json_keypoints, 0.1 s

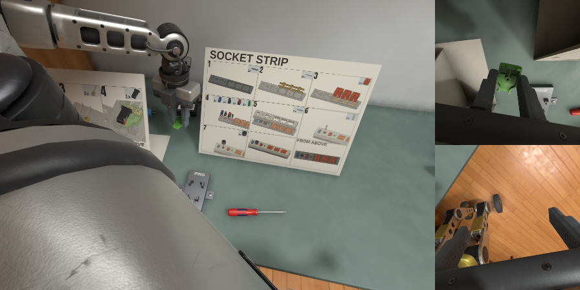R 270 -353 1141, 0 0 -100, 0 -100 0, 110. L 297 417 914, -12 -4 -99, 34 -94 0, 28. Base. Head 46 53. Camera 92 53 1330, 42 43 -80, 72 -70 0
{"right": {"points": [269.8, -353.4, 1260.5, 269.9, -288.4, 1140.5, 269.8, -418.4, 1140.5]}, "left": {"points": [311.1, 421.6, 1033.0, 305.3, 394.2, 913.8, 289.0, 439.8, 914.0]}, "base": [0.0, 0.0, 0.000], "head": [0.798, 0.920]}

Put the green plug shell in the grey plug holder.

{"left": {"points": [296.7, 381.6, 1034.7, 291.6, 355.6, 915.8, 271.6, 392.3, 916.0]}}
